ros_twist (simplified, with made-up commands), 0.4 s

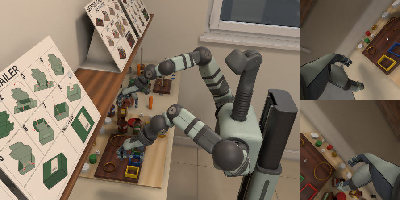R 546 -46 221, 0 0 -100, 100 1 0, 62, tips 13 1 104, 20 75 105, 5 77 105, -9 34 55. L 468 270 187, -1 0 -100, -100 1 1, 62, tips 13 -1 104, 20 -75 105, 5 -77 105, -9 -34 56. Base. Camera 320 1165 977, 9 -86 -51, -99 -14 6

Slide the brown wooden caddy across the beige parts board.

right_twist: {linear: {x: -0.042, y: 0.003, z: -0.071}, angular: {x: 0.00, y: 0.00, z: 0.03}}
right_gripper: {position: 0.030}
right_thumb: {thumb_x: 0.000, thumb_y: 0.034, thumb_z: 0.000}
right_index: {index_x: 0.000, index_y: -0.035, index_z: 0.000}
right_middle: {middle_x: 0.000, middle_y: -0.035, middle_z: 0.000}
right_ring: {ring_x: 0.000, ring_y: 0.000, ring_z: 0.000}
left_twist: {linear: {x: 0.017, y: -0.041, z: -0.056}, angular: {x: 0.01, y: -0.01, z: -0.02}}
left_gripper: {position: 0.030}
left_thumb: {thumb_x: 0.000, thumb_y: -0.035, thumb_z: 0.000}
left_index: {index_x: 0.000, index_y: 0.035, index_z: 0.000}
left_middle: {middle_x: 0.000, middle_y: 0.035, middle_z: 0.000}
left_ring: {ring_x: 0.000, ring_y: 0.000, ring_z: 0.000}
cmd_vel: {linear: {x: 0.000, y: 0.000}, angular: {z: 0.000}}
